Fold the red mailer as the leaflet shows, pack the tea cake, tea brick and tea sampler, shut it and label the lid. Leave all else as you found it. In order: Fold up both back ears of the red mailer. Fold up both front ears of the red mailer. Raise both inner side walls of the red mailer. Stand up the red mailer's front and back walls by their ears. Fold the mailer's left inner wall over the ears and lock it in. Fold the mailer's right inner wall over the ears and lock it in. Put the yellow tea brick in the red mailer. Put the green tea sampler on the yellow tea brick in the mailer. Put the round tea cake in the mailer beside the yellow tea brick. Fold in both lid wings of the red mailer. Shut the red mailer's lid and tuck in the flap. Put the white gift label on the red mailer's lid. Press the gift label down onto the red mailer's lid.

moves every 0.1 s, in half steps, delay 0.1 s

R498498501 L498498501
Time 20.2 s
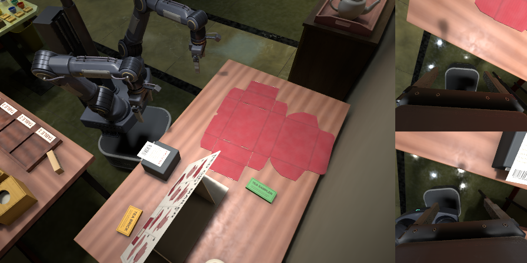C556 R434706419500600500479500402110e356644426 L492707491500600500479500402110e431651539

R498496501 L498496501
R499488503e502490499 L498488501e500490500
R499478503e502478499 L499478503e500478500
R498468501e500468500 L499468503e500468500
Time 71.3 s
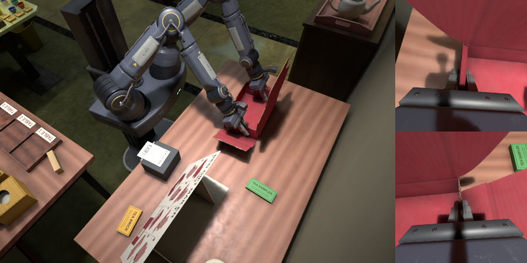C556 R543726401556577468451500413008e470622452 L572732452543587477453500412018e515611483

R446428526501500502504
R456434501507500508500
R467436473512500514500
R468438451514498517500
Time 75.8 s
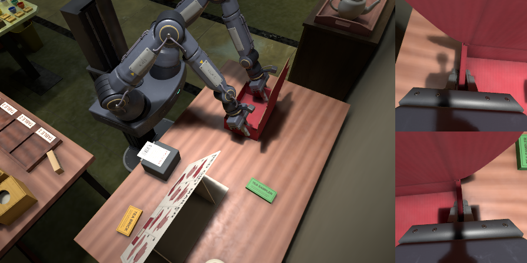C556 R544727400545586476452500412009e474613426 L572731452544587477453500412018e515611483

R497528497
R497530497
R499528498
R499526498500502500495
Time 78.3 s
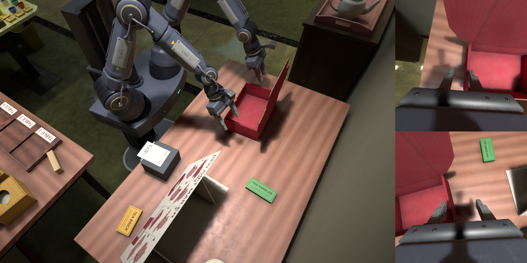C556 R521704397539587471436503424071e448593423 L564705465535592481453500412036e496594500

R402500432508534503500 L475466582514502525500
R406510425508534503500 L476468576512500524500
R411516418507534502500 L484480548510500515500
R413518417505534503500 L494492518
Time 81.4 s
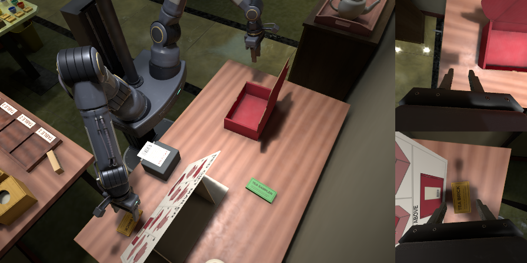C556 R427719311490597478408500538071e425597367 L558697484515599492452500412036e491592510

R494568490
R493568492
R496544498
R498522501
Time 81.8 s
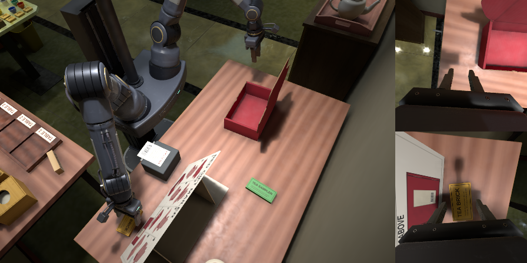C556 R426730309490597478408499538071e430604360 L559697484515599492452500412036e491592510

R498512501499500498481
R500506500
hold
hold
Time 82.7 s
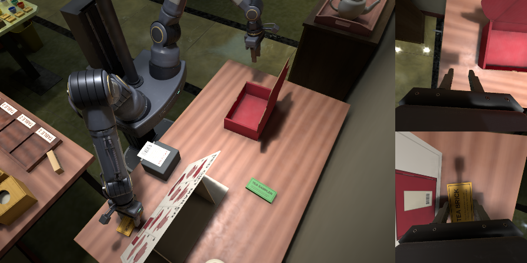C556 R426733309491597477408500538055e430606357 L558697484515599492452500412036e491592510

R517408569500480500500e454428590
R522426587500474500500
R530440596500472500500
R536450601501472502500e422464569
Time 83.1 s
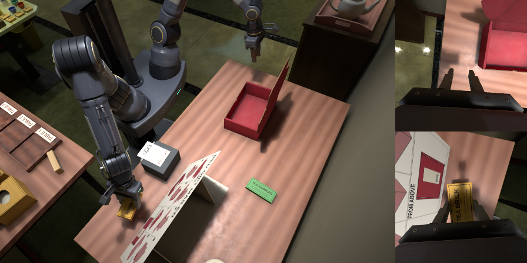C556 R429716322494597476403500526055e421592375 L558697484515599492452500412036e491591510

R546462600501472502500e414480547
R554472596500472500500
R565482594500470500500
R573490591500470500500
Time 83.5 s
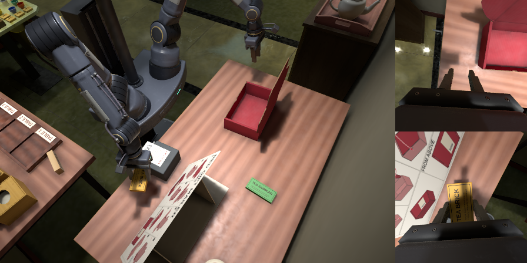C556 R439708343499597476400500505055e404587386 L558697484515599492452500412036e491592510

R578496591500470500500
R578498588502472499500
R580500587502472499500
R583500590502470499500
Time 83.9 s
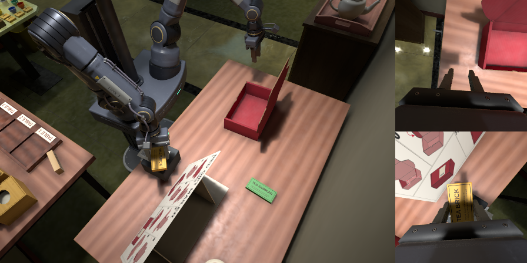C556 R456706362504597475401500483055e409586388 L559697484515599492452500412036e491592510

R584500589502470499500
R585500583502470499500
R591500578503470500500
R598500574503470500500
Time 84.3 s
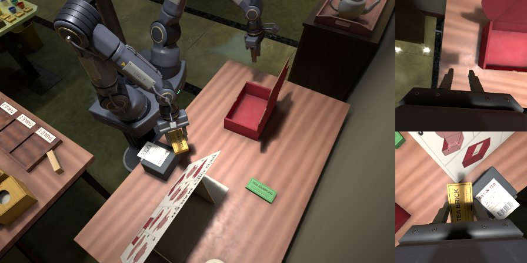C556 R473707380509597477407500462055e423585395 L559697484515599492452500412036e491592510

R601502566502470499500
R606502559502470499500
R607502553502470499500
R607504551502470499500
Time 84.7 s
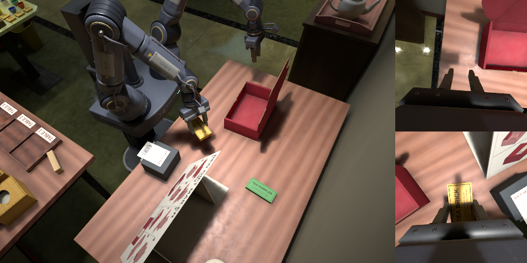C556 R495707395513597480418499443055e439588402 L559697484515599492452500412036e491591510

R607504551502470499500
R610502551502470499500
R606502549500472500500
R604502550499472498500
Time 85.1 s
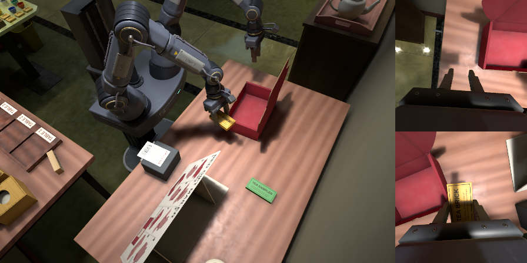C556 R518708406517597484432500426055e454595405 L559697484515599492452500412036e491591510

R607502551500470497500
R601500547502472499500
R563500530502482499500
R523500512
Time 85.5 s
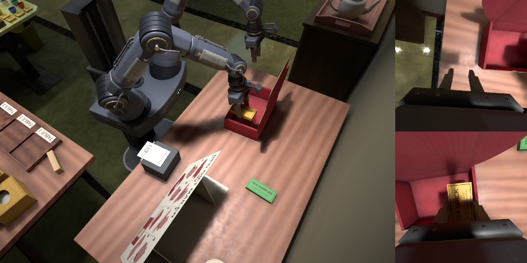C556 R541709417520597487449499414055e468605407 L559697484515599492452500412036e491591510

hold
hold
hold
hold
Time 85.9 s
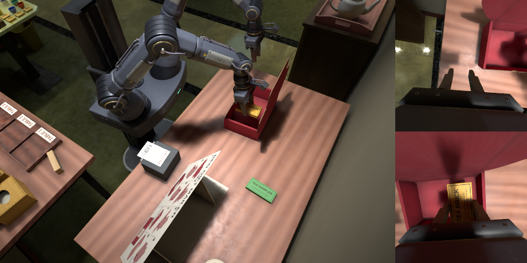C556 R544709418521597488452500412055e469607408 L559697484515599492452500412036e491591511

R496496498
R497496497
hold
hold
hold
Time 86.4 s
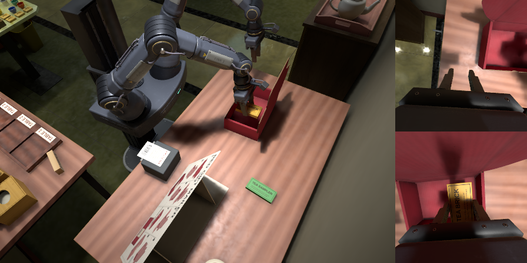C556 R544709418521597488452500412055e469607407 L559697484515599492452500412036e491591510

R500534497
R503570495
R505588493
R506578495
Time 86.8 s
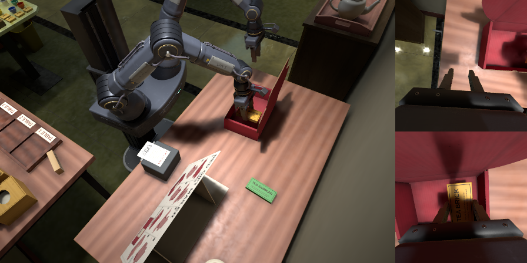C556 R545719417521597489452500412055e473610408 L559697484515599492452500412036e491591510

R502562499
R499544498
R497526497
R496516498500500500509
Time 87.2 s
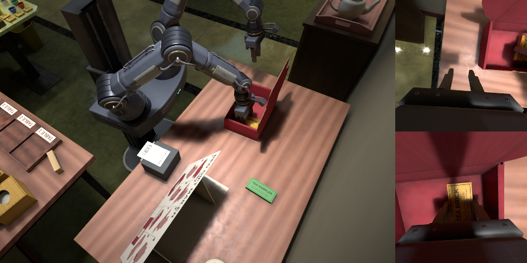C556 R546731417521597488452500412055e479618410 L559697484515599492452500412036e491591511

R497506500
hold
hold
hold
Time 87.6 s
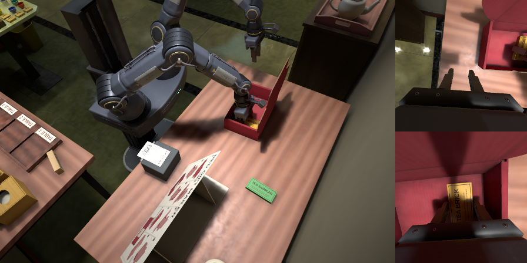C556 R546733417521597488452500412064e480619411 L559697484515599492452500412036e491591511

hold
R497490500
R494454502
R487416503500500500512
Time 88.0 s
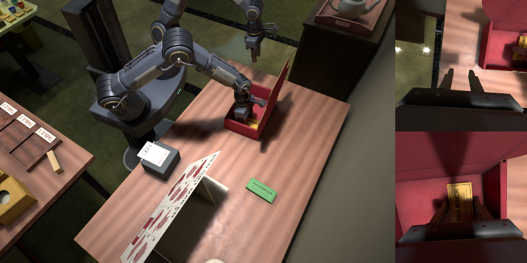C556 R546731417521597488452500412064e480619410 L559697484515599492452500412036e491591510

R482396494
R476400481501502502500
R468418454503506503500
R463442429504510505500
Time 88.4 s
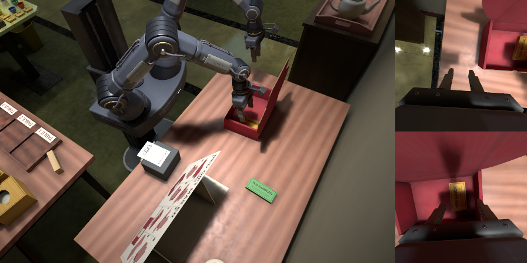C556 R542711415521597489451500413076e470607407 L559697484515599492452500412036e491591510

R460458413504512505500
R456466406504510505500
R455470404505510503500
R455470407505510503500
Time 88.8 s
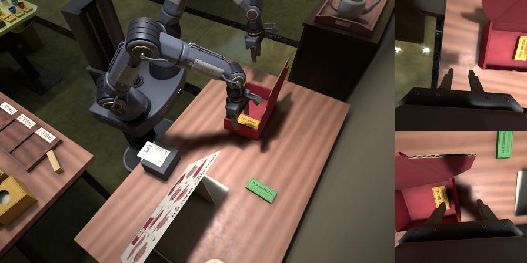C556 R533702396517598490445501417076e460601396 L559697484515599492452500412036e491591510

R457468407503510503500
R457468407503510503500
R457470410504510505500
R458472412504510505500
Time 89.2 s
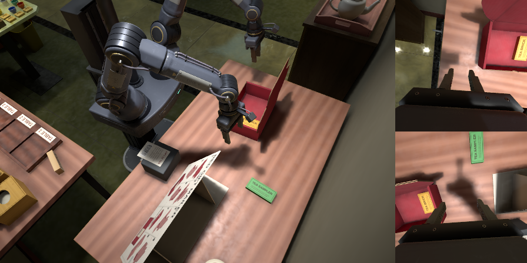C556 R524696376514599492438503421076e450597386 L559697484515599492452500412036e491591510

R473482444
R489492481500502500500
R498498501
hold
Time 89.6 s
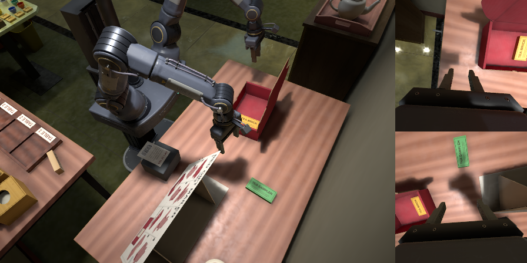C556 R520692366513599494436503424076e445596381 L559697484515599492452500412036e491591510

hold
hold
R498500501
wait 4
B503500501
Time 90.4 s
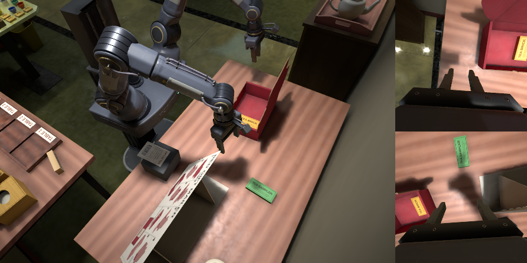C556 R520693366512599493436503424076e445596381 L559697484515599492452500412036e491591510

B505500502
B508500503
B509499503
R498498501 B509499504
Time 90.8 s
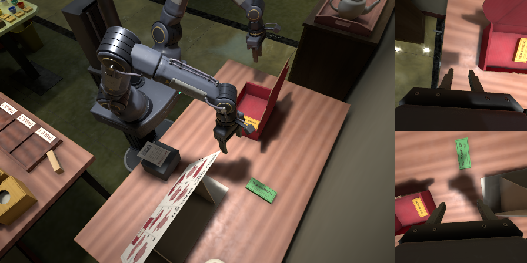C556 R523693366513599493436503423076e447596381 L561697484515599492453500412036e493592510

B508499504
B507500503
B505500501
hold
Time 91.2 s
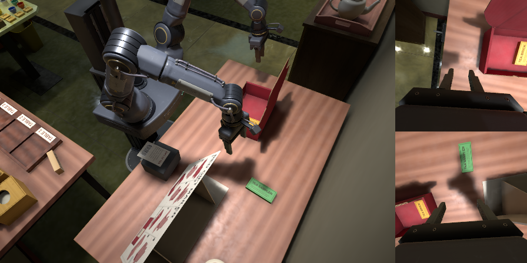C556 R527693365513599493437503423076e451596379 L563697484515599492454500411036e495591509

hold
hold
B501500501
hold
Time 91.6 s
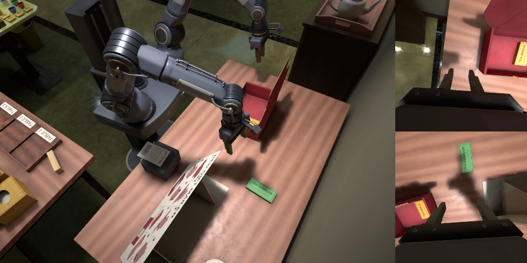C556 R527693365513599493437503423076e451596379 L563697484515599492454500411036e495591509

B502500501
hold
B502500501
B503500501
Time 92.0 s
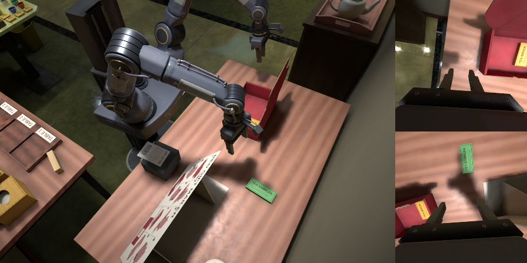C556 R528693365513599494437503422076e452596379 L564697484515599492454500411036e496591509

B504500501
B503500501
B503499502
B504499502
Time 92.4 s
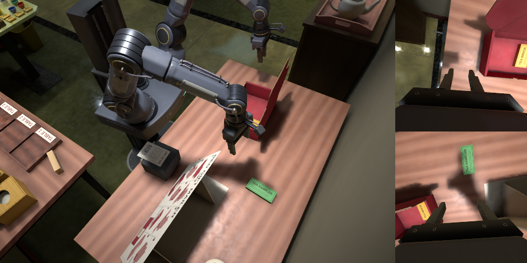C556 R530693365513599494437503422076e454596378 L565697483515599492454500411036e497591508

B505500502
B504500501
B504500502
B505500502
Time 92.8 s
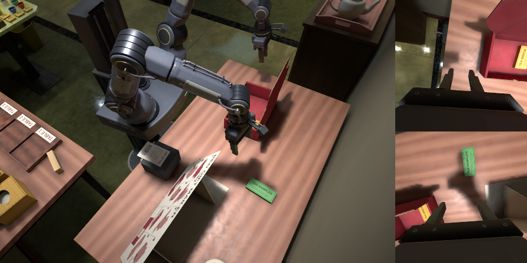C556 R532693365513599494438503422076e456596377 L567697483515599492455500411036e498591508

B505500502
B505499502
B505499502
B506500502
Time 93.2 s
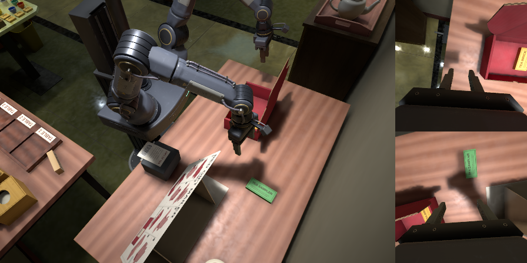C556 R534693364513599494438503421076e458596377 L568697483515599492455500411036e500591507

B506500502
B506500502
B505500502
B505500502
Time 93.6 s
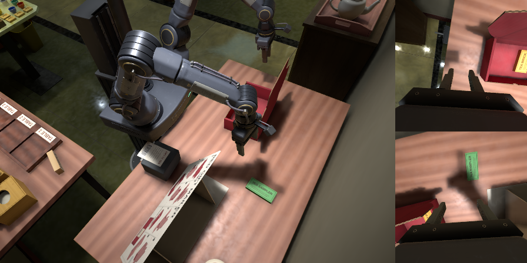C556 R537693364513599494439503421076e461596376 L570697483515599492456500410036e502591506

B505499502
B506499502
B506500503
B505500503
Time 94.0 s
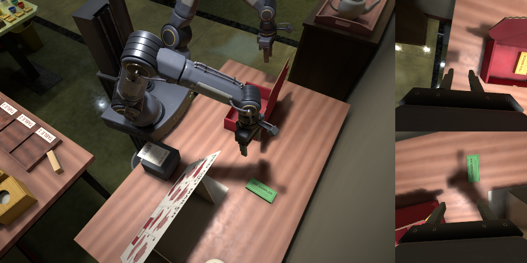C556 R539693363513599494439503421076e463596375 L572697483515599492456500410036e503591506

B505500502
B505500501
B505500502
B504499502
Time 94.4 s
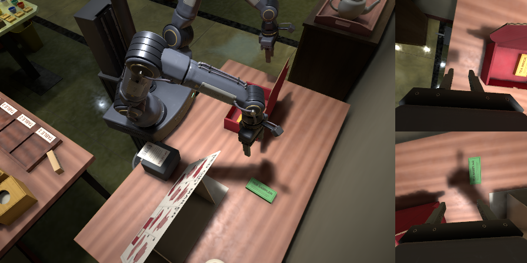C556 R542693363513599494440503420076e466596374 L574697483515599492457500410036e505591505

B504499502
B504500502
B504500502
B504500501
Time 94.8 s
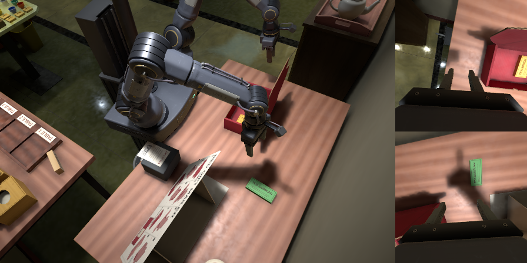C556 R544693363513599494440503420076e468596373 L576697483515599493457500410036e506591505

B504500501
B503500501
B502500501
B502500501
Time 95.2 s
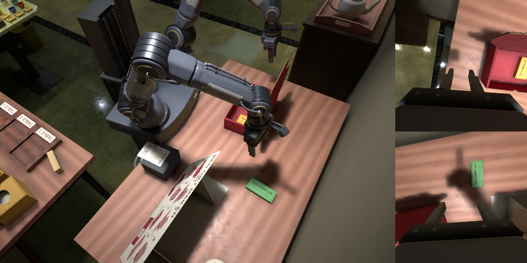C556 R546693363513599494440503420076e470596373 L577697483515599493458500409036e508591505

B502500501
B502500501
hold
B501500500
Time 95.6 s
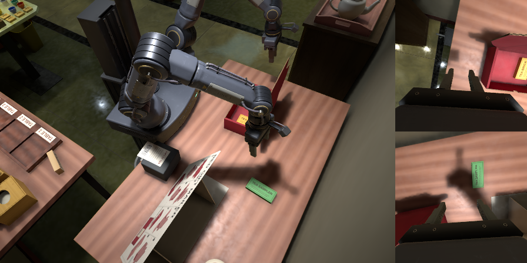C556 R547693363513599494441503420076e471596373 L578697483515599493458500409036e508591504

hold
B502499501
B510499504
B521499508
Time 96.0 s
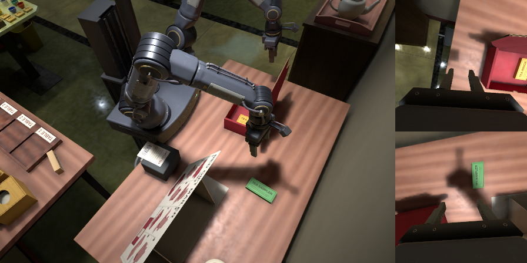C556 R547693363513599494441503419076e471596372 L578697483516598493458500409036e509591504

B526499510
B520499508
hold
hold
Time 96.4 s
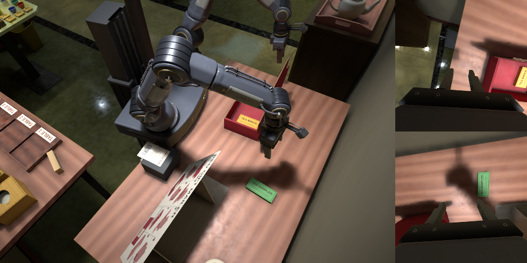C556 R559693361513599495443503418076e482597369 L587697482515599493460500408036e516592502

hold
hold
hold
hold
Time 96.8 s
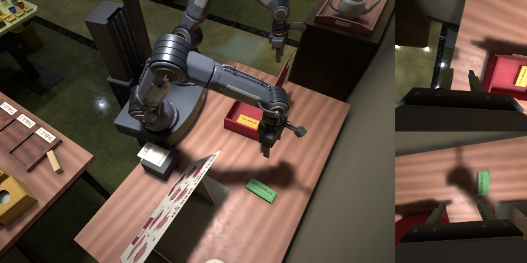C556 R558693362513599494443503418076e481596369 L585697482516599493460500408036e515591502

hold
hold
R491524477
R484550453498502501500
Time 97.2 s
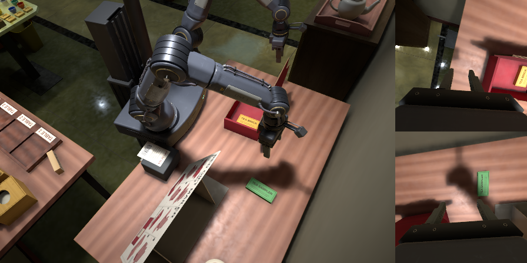C556 R558693361513599494443503418076e481596369 L585697482516599493460500408036e516591502

R478562442
R479560443
R479560446498500501500
R479560446498502501500
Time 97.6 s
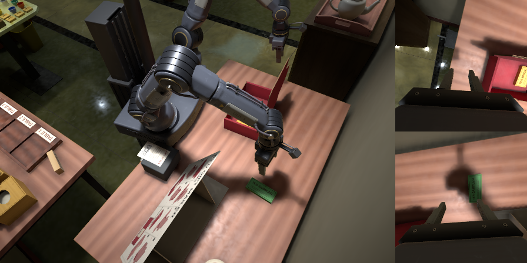C556 R554706349512599494442502419076e484600365 L585697482516599493460500408036e516591502

R481558445497502500500
R481554450497502500500
R487534468
R495510489
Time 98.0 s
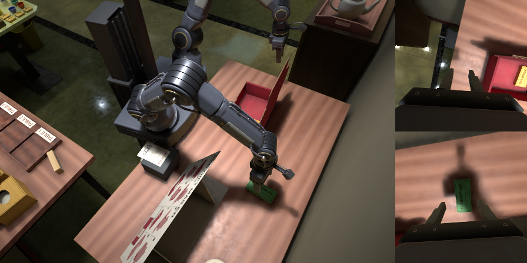C556 R550719338511599492441500419076e488606359 L585697482516599493460500408036e516591502

hold
hold
hold
hold
R502534499
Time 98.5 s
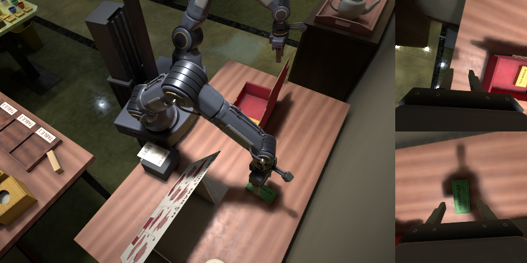C556 R550719338512599492441500419076e489606358 L585697482516599493460500408036e516591502

R502568496
R500568497
R497544500
R496524501
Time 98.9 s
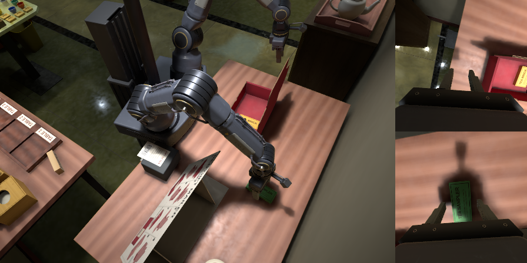C556 R551731337511599492441500419076e494612356 L585697482516599493460500408036e516591502

R497512500500500500471
hold
hold
R498498501
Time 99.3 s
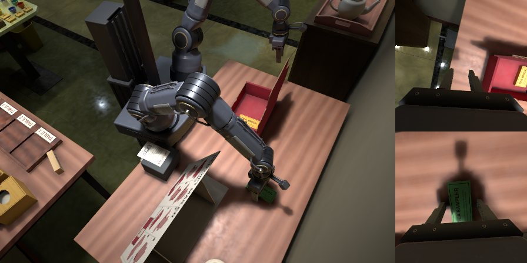C556 R550734337511599492441500419073e496614356 L585697482516599493460500408036e516591502

hold
hold
R496492505
R483458522
